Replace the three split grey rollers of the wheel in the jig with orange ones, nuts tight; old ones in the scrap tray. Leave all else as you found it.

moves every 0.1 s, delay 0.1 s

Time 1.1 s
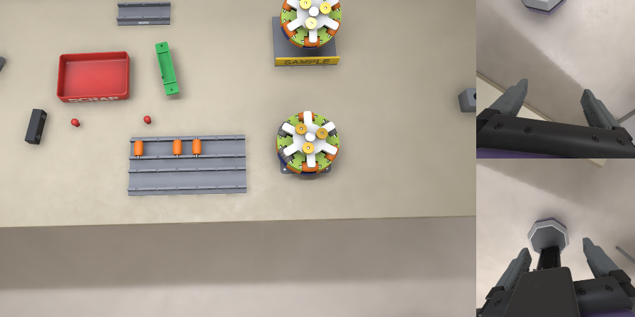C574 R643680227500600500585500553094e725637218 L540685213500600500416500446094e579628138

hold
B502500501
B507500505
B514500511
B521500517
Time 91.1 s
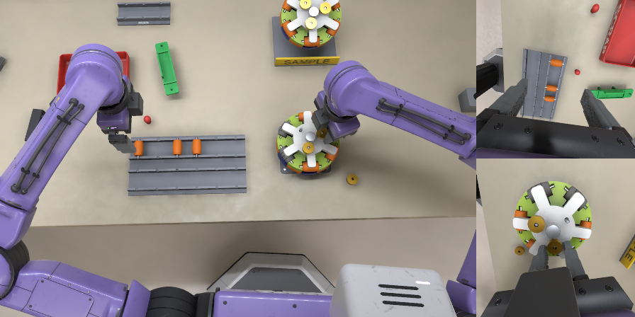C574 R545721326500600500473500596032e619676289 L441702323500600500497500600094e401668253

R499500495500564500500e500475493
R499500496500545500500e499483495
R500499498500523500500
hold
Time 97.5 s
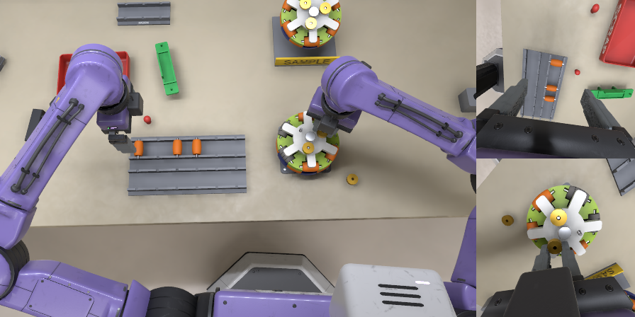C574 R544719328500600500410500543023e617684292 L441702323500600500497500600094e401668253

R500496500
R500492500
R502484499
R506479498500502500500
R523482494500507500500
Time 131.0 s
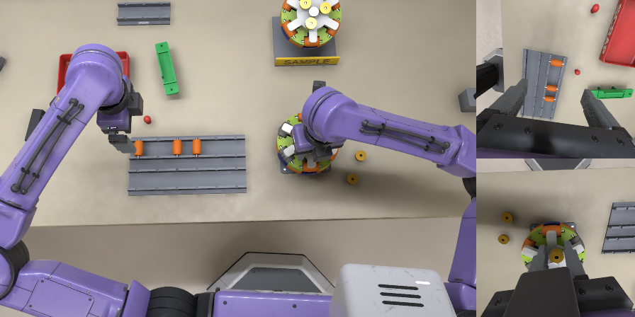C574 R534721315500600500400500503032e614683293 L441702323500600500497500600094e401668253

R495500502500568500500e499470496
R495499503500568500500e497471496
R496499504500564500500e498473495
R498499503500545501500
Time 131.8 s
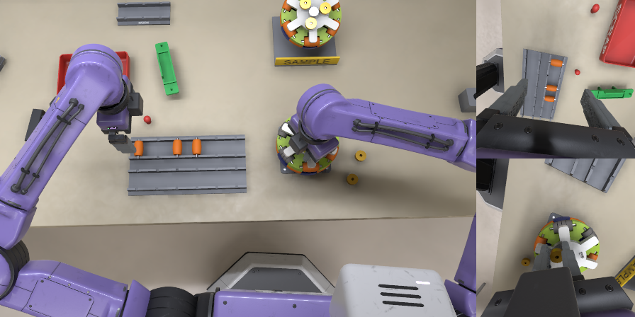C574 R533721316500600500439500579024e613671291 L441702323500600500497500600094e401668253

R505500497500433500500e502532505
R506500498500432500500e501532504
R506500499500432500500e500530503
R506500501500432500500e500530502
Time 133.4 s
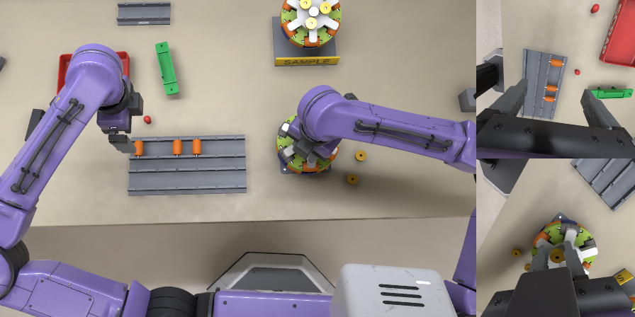C574 R533721315500600500428500569032e613675292 L441702323500600500497500600094e401668253

hold
R500500500
R501500500500501501500
hold
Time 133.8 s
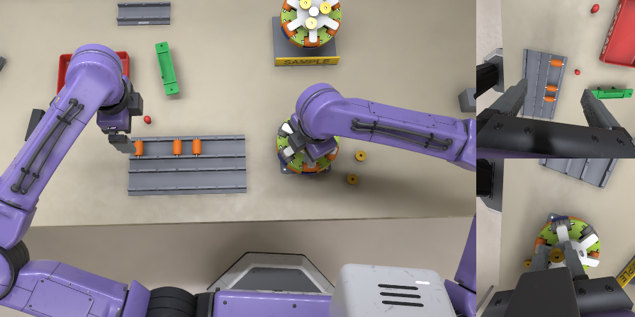C574 R532721316500600500451500587032e612670291 L441702323500600500497500600094e401668253

hold
R501500498500476500489
R502500497500453500500e503520504
R504500496500436500500
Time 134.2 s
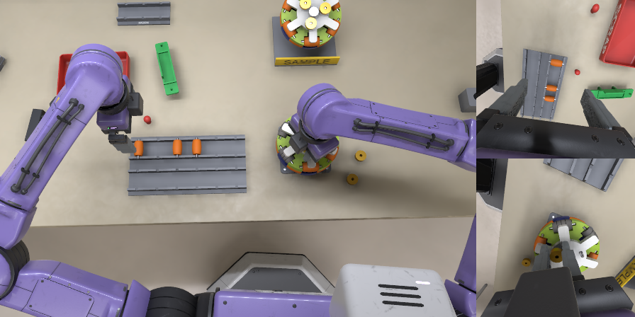C574 R533721316500600500440500580024e613671291 L441702323500600500497500600094e401668253

R505500497500433500500e502530505
R506500498501432500500e501531504
R506500499500432500500e501531503
R506500500500432500500e500529502
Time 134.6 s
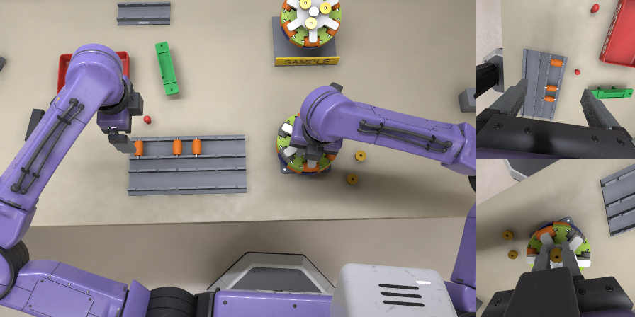C574 R534721315500600500401500510024e614680292 L441702323500600500497500600094e401668253

R505500501500436500500e496528502
R503500501500455500500
R501500500500481500508
R499500499500516500500
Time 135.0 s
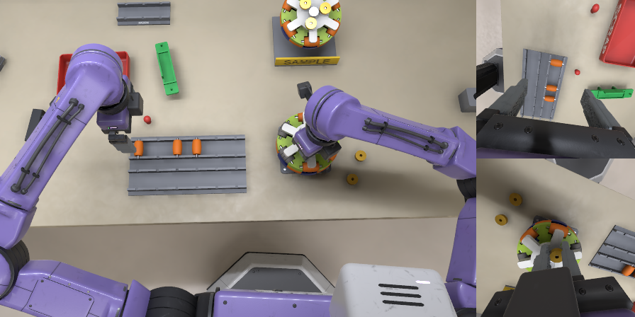C574 R536720315500600500417500445024e613690293 L441702323500600500497500600094e401668253

R497500498500544500500e502480499
R495500499500562500500
R494500500500568500500e500472498
R495499501500568500500e500472497
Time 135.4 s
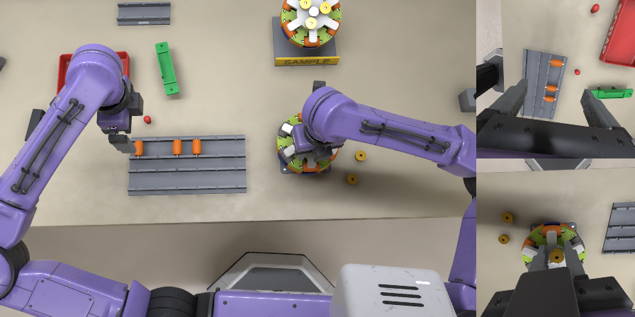C574 R534721315500600500400500504032e614682292 L441702323500600500497500600094e401668253

R495499502500568500500e498474497
R496500503500568500500e497472496
R496500503500564500500e497473495
R497500503500545500500
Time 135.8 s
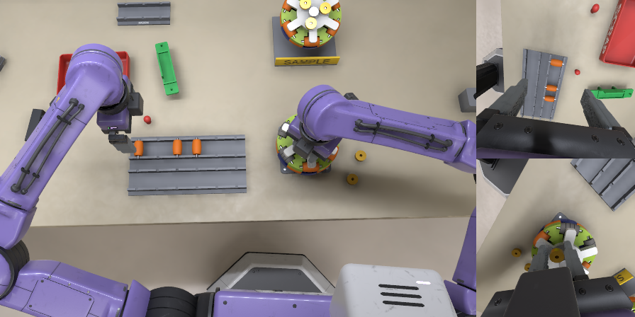C574 R533721316500600500435500576032e613672291 L441702323500600500497500600094e401668253

R499499501500519501489
R501499499500483500500
R503499497500455500500e503520504
R504500496500438500500
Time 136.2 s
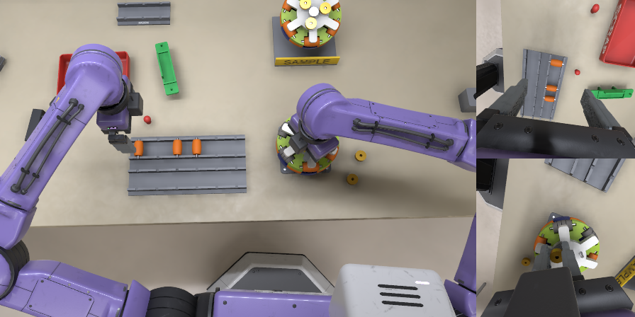C574 R533720316500600500439500579024e613671291 L441702323500600500497500600094e401668253

R505500497500433500500e503532505
R506500498500432500500
R506500499500432500500
R506500501500432500500e501530502
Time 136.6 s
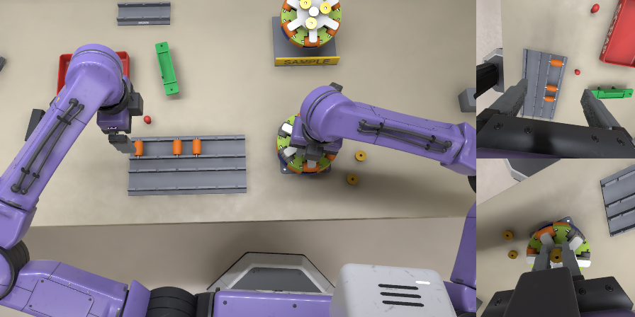C574 R534720315500600500400500510024e614681292 L441702323500600500497500600094e401668253

R505500502500436500500e497529502
R503501501500455500500
R501501500500481500515
R499500499500517500508
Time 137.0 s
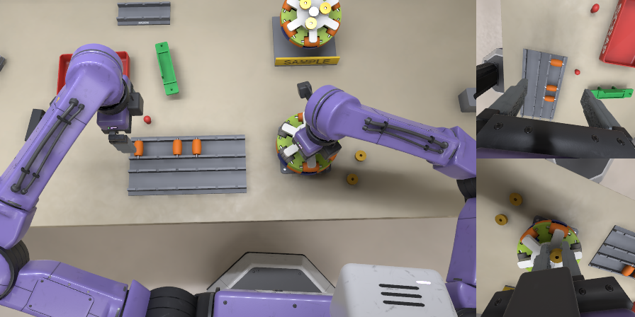C574 R536721315500600500417500445024e613690293 L441702323500600500497500600094e401668253

R497499498500545500500e502479499
R495499499500562500500
R494500500500567500500e500472498
R495500501500568500500e500472497
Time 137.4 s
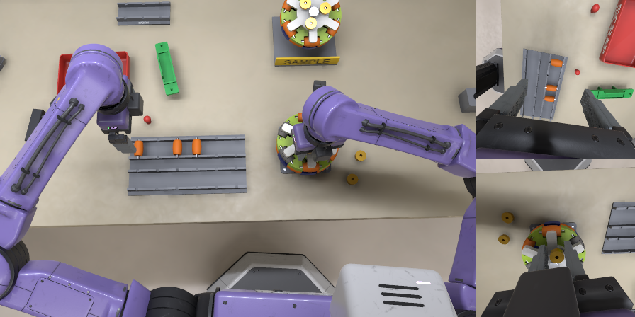C574 R535721315500600500400500493032e614685293 L441702323500600500497500600094e401668253

R495500502500568500500e497473497
R496499503500568500500e496471496
R496499503500564500500e497473495
R497499503500545500500
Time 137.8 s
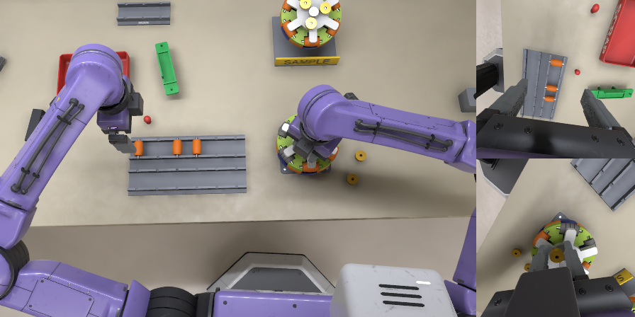C574 R533721315500600500428500569032e613675292 L441702323500600500497500600094e401668253

R499500501500519500484
R501500499500483500500
R503500497500455500500e503520504
R504500496500438500500
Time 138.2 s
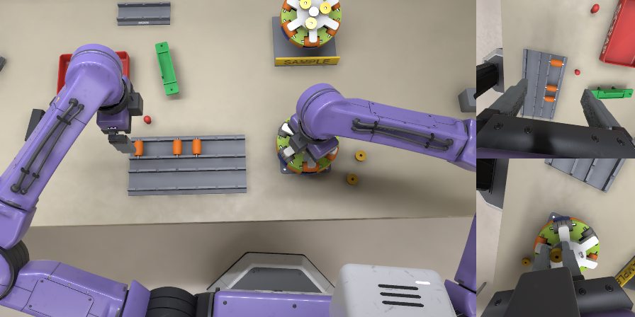C574 R533720316500600500439500579024e612670291 L441702323500600500497500600094e401668253

R505500497500433500500e505530504
R506500498500432500500e504529503
R506500499500432500500e501530503
R506500500500432500500e498530503
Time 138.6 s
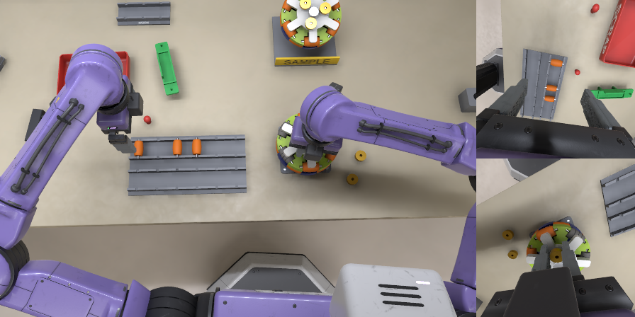C574 R534720315500600500400500510024e614680292 L441702323500600500497500600094e401668253

R505500501500436500500e497528502
R503500501500455500500
hold
R500499500
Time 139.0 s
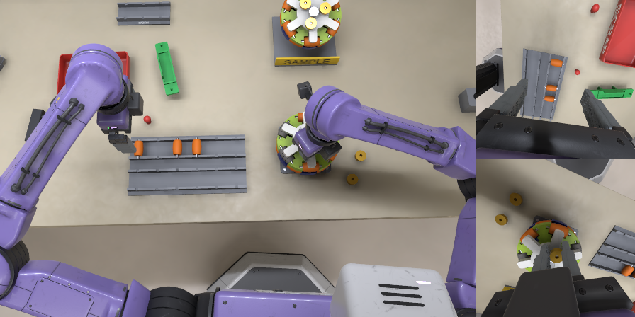C574 R536720315500600500417500444023e613690293 L441702323500600500497500600094e401668253

R500497500
R500496500
R500496500
R500497500
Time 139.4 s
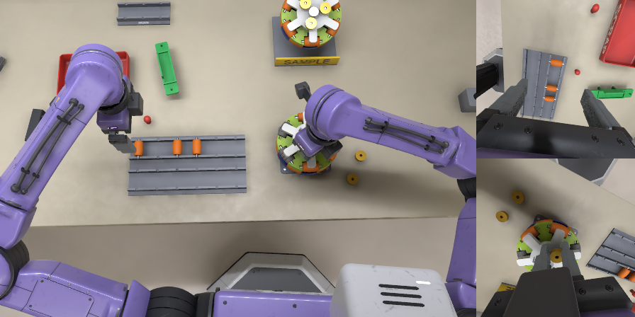C574 R536720315500600500418500443023e613690293 L441702323500600500497500600094e401668253

hold
hold
hold
R500496500
R501492500
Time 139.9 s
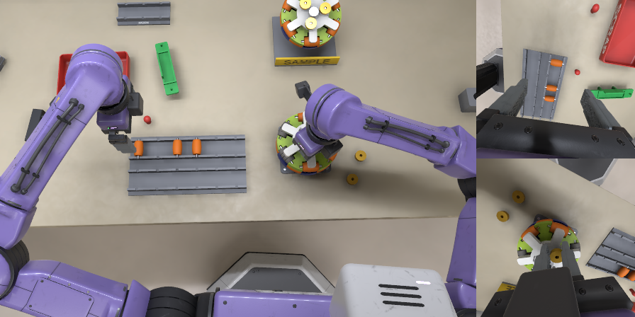C574 R536719315500600500418500443023e613689293 L441702323500600500497500600094e401668253

R502484501500501500500
R506478503500505500500
R516481509500520500500
R527489515500535500500e520484491
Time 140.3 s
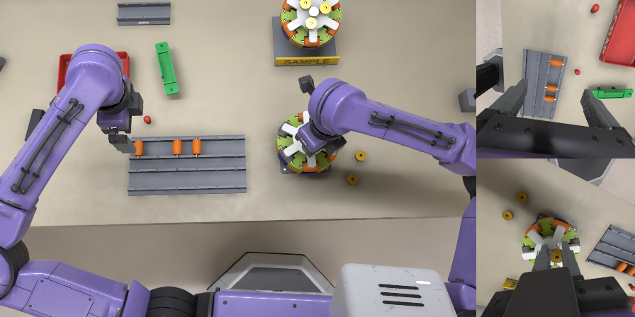C574 R538713316500600500414500449023e614683292 L441702323500600500497500600094e401668253

R535496520500545500500e526489488
R538499522500548500500
R539500522500549500500
R538500522500549500500
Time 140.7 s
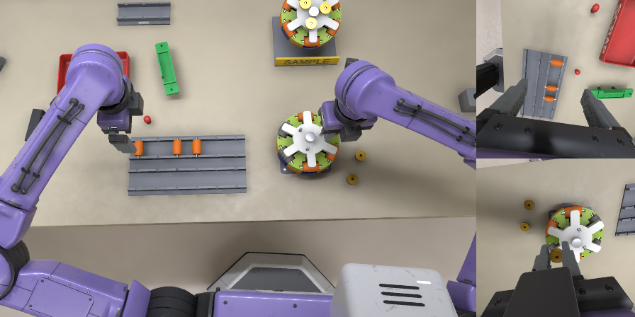C574 R549712323500600500400500496023e621680289 L441702323500600500497500600094e401668253

R537501521500549500500e521490486
R535504520500547500500e517494488
R528517516500537500500
R521531512500525499500
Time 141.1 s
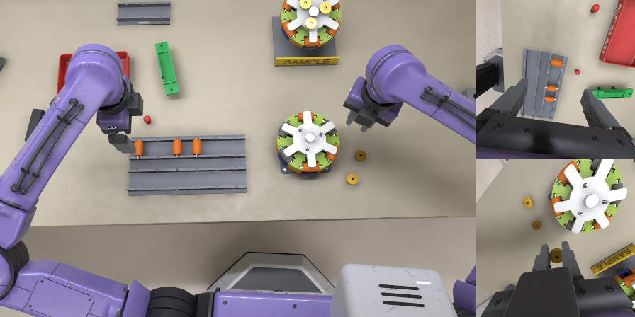C574 R562713330499600500415499553023e629676284 L441702323500600500497500600094e401668253

R512548507500513499500
R505558503e506532500
R501555500e505534500
R500543499e503527500
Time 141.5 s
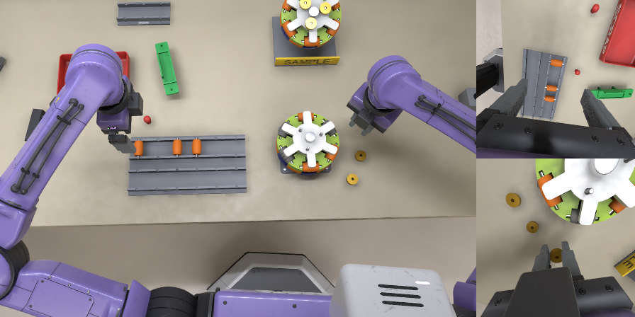C574 R566732332500600499425501566023e633685283 L441702323500600500497500600094e401668253

R500530500
R500521500
R499512500
hold
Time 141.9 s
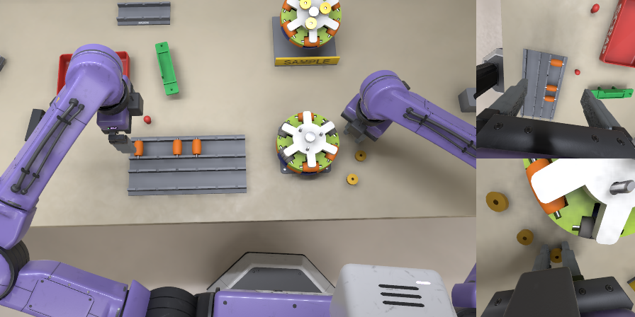C574 R566741332500600500425500566023e633690282 L441702323500600500497500600094e401668253

hold
hold
R500500499500500500514
R500500500500500500513
hold
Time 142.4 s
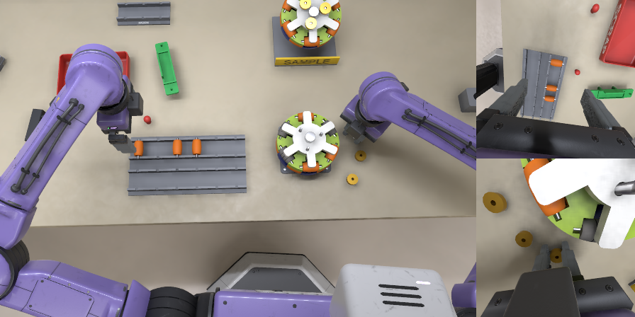C574 R566741332500600500425500566031e633690282 L441702323500600500497500600094e401668253

hold
R500493500
R500482499
R500464500
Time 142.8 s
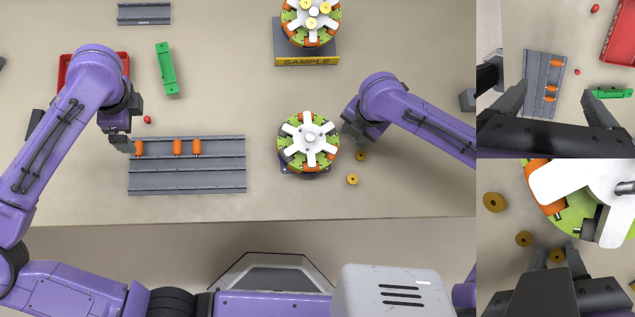C574 R566741332500600500425500566036e633690282 L441702323500600500497500600094e401668253

R500447500e498473500
R498439499e496470500
R494440498500502500500
R488453496500512500500
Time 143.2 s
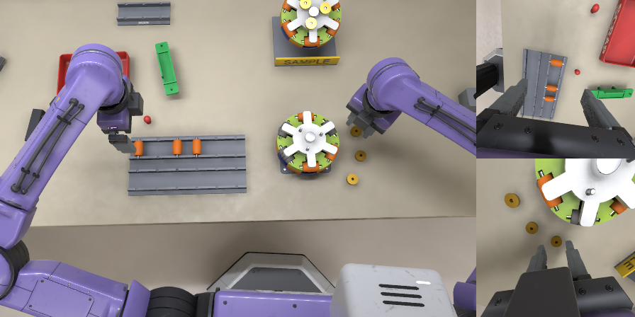C574 R566725332500600500425500566036e633682283 L441702323500600500497500600094e401668253

R480470494500527500500
R472485491499541500540e483474504
R466494490499547500540
R463498489500549501540
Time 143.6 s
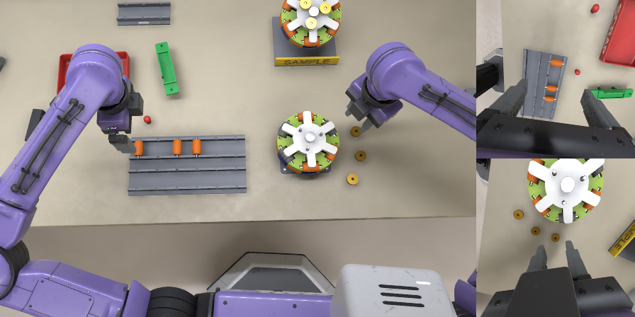C574 R560712330500600500446500584048e628670283 L441702323500600500497500600094e401668253

R462500489500549500517e475476504
R462500489500549500500e474477503
R463500489500549500500e472477502
R467505491500543501500e475482502
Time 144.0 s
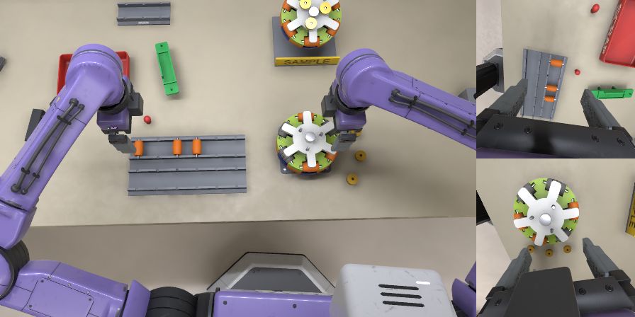C574 R546712326500600500503500600094e619662285 L441702323500600500497500600094e401668253

R475514493500532501500
R485522495500519501500
R494526498
R499526499
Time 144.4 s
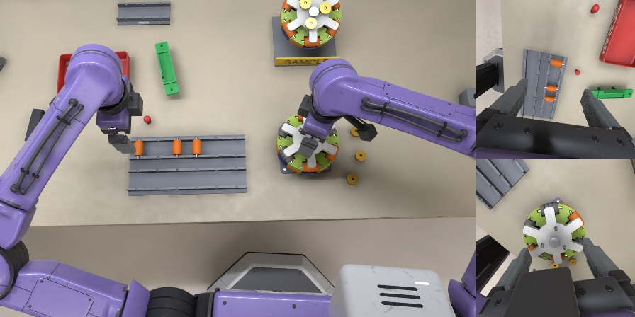C574 R536716324500600500545500589094e611657286 L441702323500600500497500600094e401668253

R500522500
R500516500e502510504
R500508500
hold
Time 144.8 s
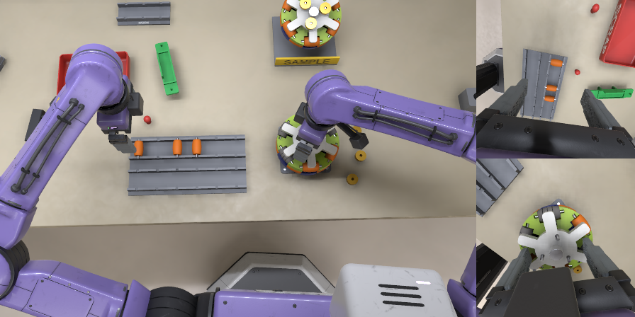C574 R536724324500600500547500588094e612661288 L441702323500600500497500600094e401668253

hold
hold
R500500500500499500481
hold
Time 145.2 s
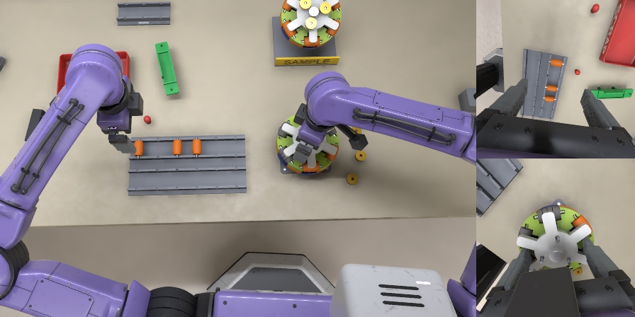C574 R536725324500600500546500589083e612661288 L441702323500600500497500600094e401668253

hold
hold
R500498500
R500496500 L502500500
R500491500 L512501501499499500500
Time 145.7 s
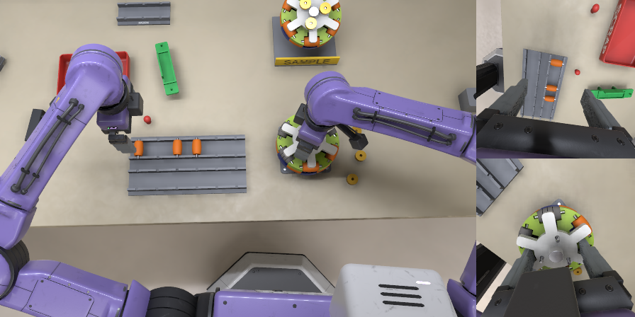C574 R536724324500600500546500589082e612661288 L441702323500600500497500600094e401668253

R500486500 L525502501499497500500
R501480500 L543504503499494500500
R501475500 L558505504500491500460
R501469500e498488495 L568506506500490500460e527474530
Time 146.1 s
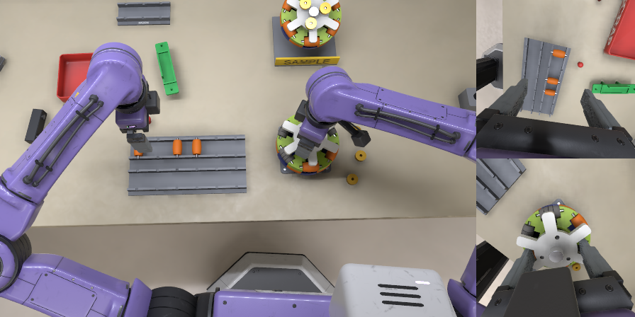C574 R536719324500600500546500589082e611659287 L451703324500600499493501600094e403664256

R502466500e499487494 L572506506501489500461e532474533
R514465500e508488490 L574507506501489499500e537475534
R529468501e519489486 L574507506501489499500e542476534
R548478501e535496482 L574507505500490499500e546478533
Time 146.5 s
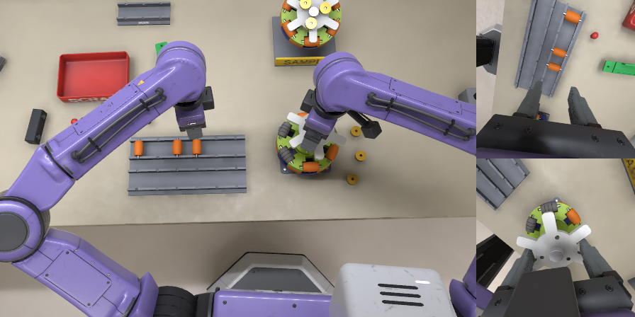C574 R539708324500600500546500589082e612654284 L476705326499600499479500598047e414655267

R562489502e544504479 L575506506500490499500e551481532
R570498503e549510477 L575507506500489499500e554484530
R572501503e547513474 L575507506501489499500e558488527
R572501503e544515472 L574507506501489499500e560491524
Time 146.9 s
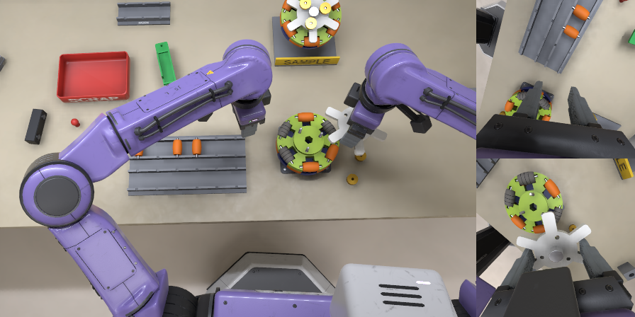C574 R560703325499600501546500589082e626655277 L502708328499600499467501594047e432647279

R572500502e540516471 L574507506501489499500e563495521
R572500503e537517471 L574506506501490499500e565499518
R572501503e532517471 L574507506501490499500e566503515
R570501503e528517473 L569509505501490499500e563508511
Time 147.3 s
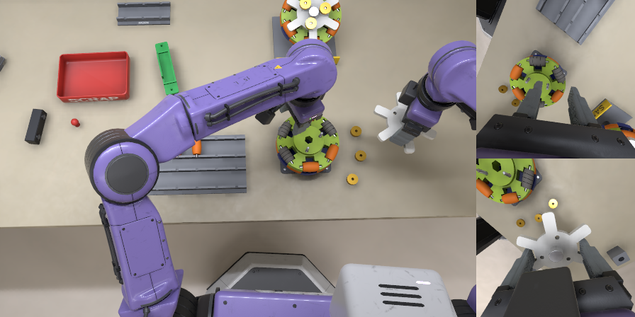C574 R588703326499600500546500589082e644662264 L532711330499600499454500589047e461645288

R565501502e523516475 L560513505501491499500
R552500501e516513482 L541518503501494499500
R537500501 L522521502
R520500501 L507516501
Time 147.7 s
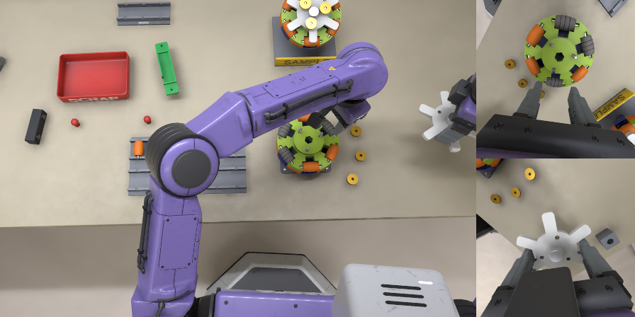C574 R607704326499600500546500589082e650666258 L548715331499600499447500585047e475648290

hold
R502500500
hold
hold
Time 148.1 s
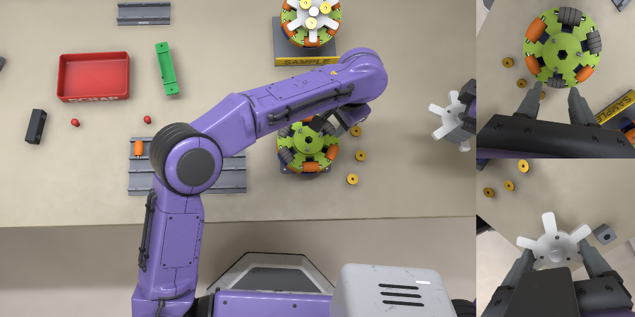C574 R610704326500600500546500589082e652667256 L549719332500600500447500585047e477650291

hold
hold
L500510501
L501519501500499500500
L501524501
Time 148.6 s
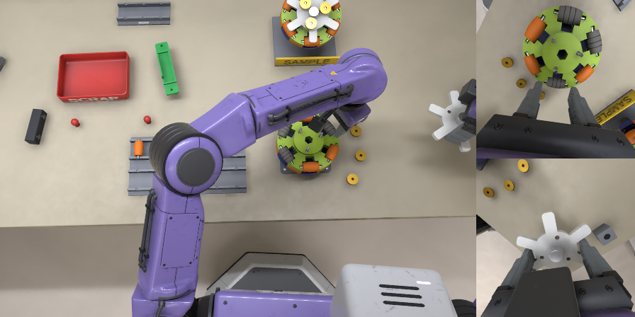C574 R610704326500600500546500589082e652667256 L549721332500600500446500584047e477651291

L500520501
L500513500
hold
L500501499
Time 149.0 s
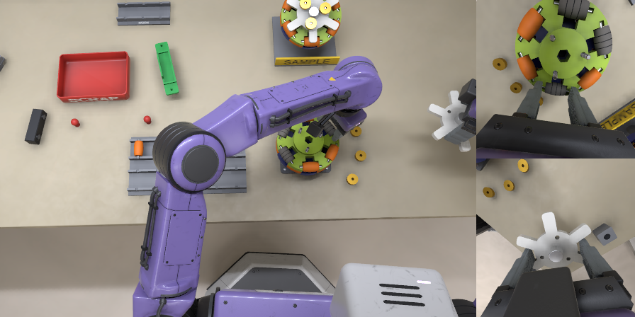C574 R610704326500600500546500589082e652667256 L549727332500600500446500584047e478653292

hold
hold
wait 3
L500500500500500500480
hold
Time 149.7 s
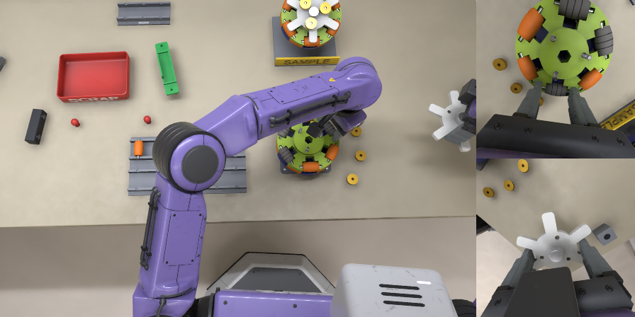C574 R610704326500600500546500589082e652667256 L549727332500600500446500584047e477653292

hold
hold
L499498500
L499496500
L500489500
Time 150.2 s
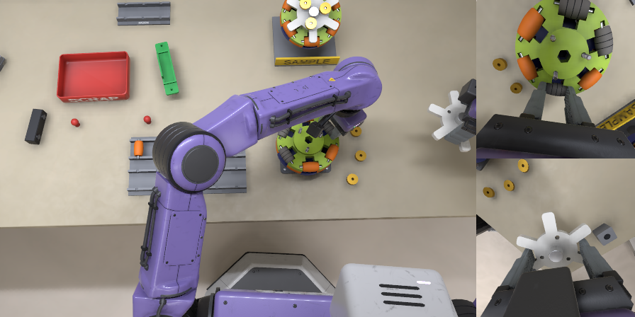C574 R610704326500600500546500589082e652667256 L549727332500600500446500584035e478653292

L499481500
L495468501500501500500e494491495
L486460504500504500500
L466467509499512501500
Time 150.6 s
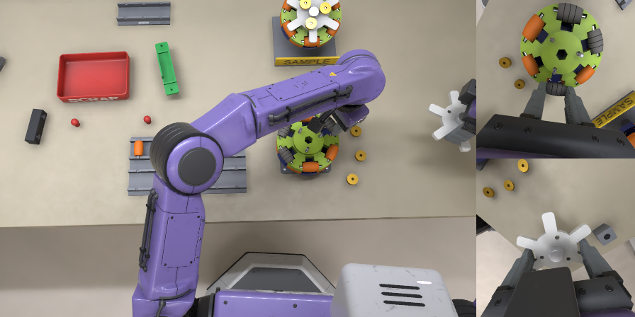C574 R610704326500600500546500589082e652668256 L547717333500600500447500585035e475650291

L447480514498521502500
L432493517498527503500e450505503
L427499519499528504500e447510503
L426501519499528504500e448512500
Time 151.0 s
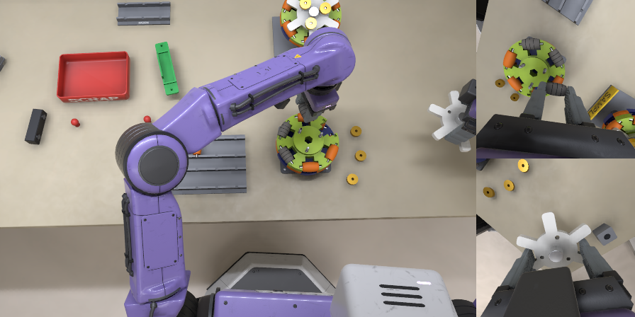C574 R610704326500600500546500589082e652668256 L530712337498600499469501595035e464649290

L427501519499528505500e452512497
L427501519500528505500e454514494
L427501519500528504500e455516492
L427501520500528504500e457517490
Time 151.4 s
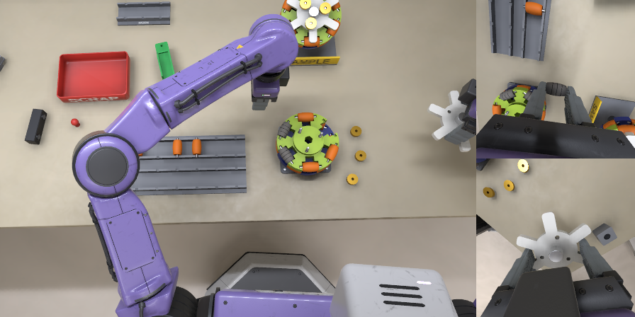C574 R610704326500600500546500589082e652667256 L504712344493600500503500600035e446653290

L427501520500528504500e459518489
L427501520501528504500e461519487
L427501520502528504500e463520486
L427501520502528504500e466521485
